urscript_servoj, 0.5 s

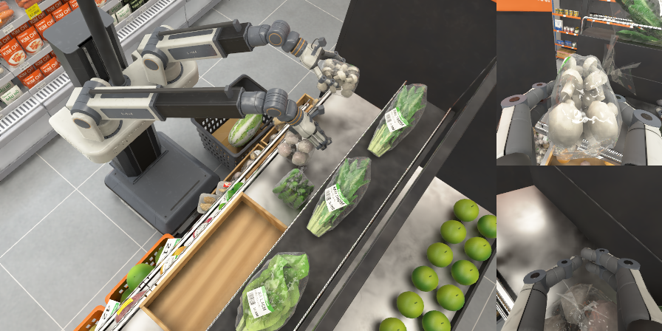R joints -26 110 266 5 -63 62, 783 209 83, 62 39 -68, 71 -66 27, 0, tips 0 -4 140, 12 11 142, -12 17 143. L joints 22 117 84 9 -48 85, 689 402 154, 90 24 -35, 28 -96 6, 62, tips 0 43 145, 12 -36 146, -12 -38 146. Torso joints 715. Camera 965 -473 1196, -25 36 -90, 77 63 3
servoj([-0.4544, 1.9222, 0.266, 0.0879, -1.1017, 1.0838]) # right
rq_move(254) # right
set_thumb([0.000, -0.004, 0.140]) # right
set_index([0.012, 0.011, 0.142]) # right
set_middle([-0.012, 0.017, 0.143]) # right
servoj([0.3889, 2.0366, 0.084, 0.1577, -0.8323, 1.4792]) # left
rq_move(129) # left
set_thumb([0.000, 0.043, 0.145]) # left
set_index([0.012, -0.036, 0.146]) # left
set_middle([-0.012, -0.038, 0.146]) # left
set_torso([0.715])

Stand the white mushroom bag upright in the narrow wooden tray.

servoj([-0.4620, 1.9502, 0.259, 0.1017, -0.9463, 1.0838]) # right
rq_move(75) # right
set_thumb([0.000, -0.056, 0.145]) # right
set_index([0.012, 0.056, 0.147]) # right
set_middle([-0.012, 0.060, 0.146]) # right
servoj([0.3892, 2.0376, 0.084, 0.1582, -0.8332, 1.4794]) # left
rq_move(159) # left
set_thumb([0.000, 0.030, 0.144]) # left
set_index([0.012, -0.025, 0.145]) # left
set_middle([-0.012, -0.026, 0.145]) # left
